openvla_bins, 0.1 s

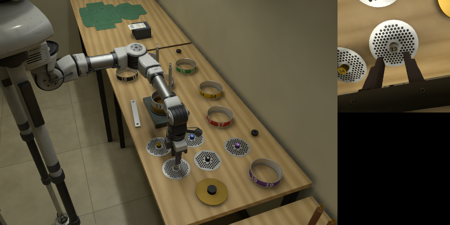R 29 182 1278, -1 77 64, 34 61 -72, 36. Base. Camera 1034, 0 -76 -65

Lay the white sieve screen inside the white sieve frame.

128 134 133 128 128 128 83 128 128 128
